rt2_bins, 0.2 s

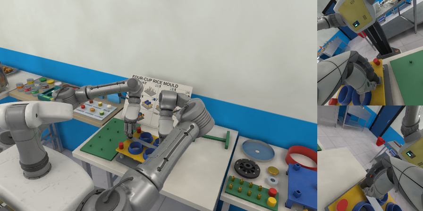R 601 -111 138, 0 0 -100, -90 -43 0, 29, tips 14 26 134, 27 71 136, 7 71 135, -11 47 60. L 603 113 137, 0 -1 -100, 90 43 0, 29, tips 15 -27 134, 26 -73 135, 7 -72 136, -11 -46 60. Base. Camera -171 -496 893, 74 42 -52, 51 -86 3

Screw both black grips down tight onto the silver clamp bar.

0 128 127 127 128 128 174 182 128 127 128 128 129 128 128 130 128 128 128 128 128 127 128 128 128 174 181 128 130 129 128 127 128 128 127 128 128 128 128 128 128 128
